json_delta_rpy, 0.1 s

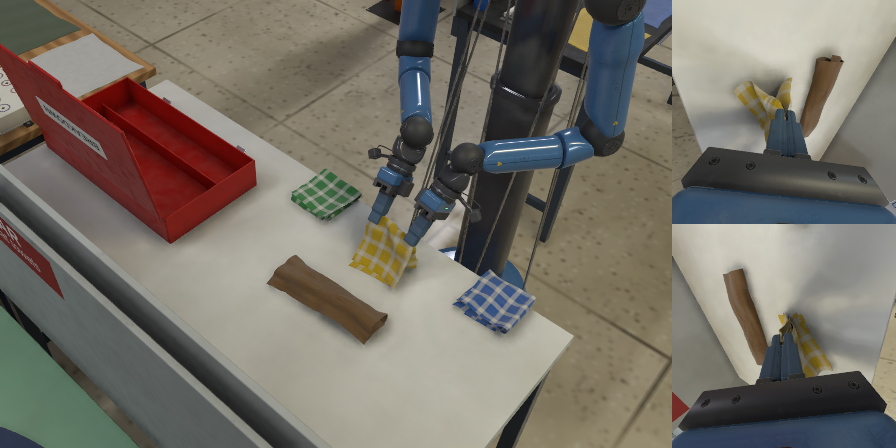R 408 -52 98, 61 3 -79, -79 0 -61, 4. L 406 54 101, 61 -12 -79, 79 0 61, 2. Base. Camera 1365 650 1305, -52 -45 -72, -67 74 3

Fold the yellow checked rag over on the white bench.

{"right": {"position": {"x": -1.8, "y": -0.1, "z": 4.5}, "rotation": {"roll": 0.0, "pitch": 1.3, "yaw": 0.0}, "grip": 0.00}, "left": {"position": {"x": -1.8, "y": 0.4, "z": 4.5}, "rotation": {"roll": -0.1, "pitch": 1.3, "yaw": 0.0}, "grip": 0.00}}
